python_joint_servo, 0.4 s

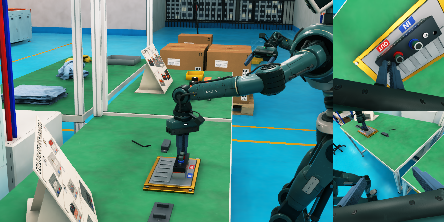R joints -16 65 30 121 -64 75 -49, 365 -287 270, 29 77 -57, 94 -35 0, 110. L joints 61 71 -74 72 85 -77 -39, 446 535 70, -1 -1 -100, 63 77 -1, 8. Torso joints 430. Base. Camera -86 1964 626, 37 -89 -26, -92 -39 2
right.servo_j([-0.287, 1.130, 0.524, 2.111, -1.117, 1.308, -0.854])
right.gripper.move(0.110)
left.servo_j([1.058, 1.242, -1.285, 1.253, 1.485, -1.335, -0.688])
left.gripper.move(0.008)
torso.move(0.430)
base.move(0.000, 0.000, 0.000)

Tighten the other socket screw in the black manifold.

right.servo_j([-0.287, 1.130, 0.523, 2.110, -1.117, 1.308, -0.854])
left.servo_j([1.032, 1.256, -1.257, 1.279, 1.482, -1.341, -1.658])
left.gripper.move(0.000)
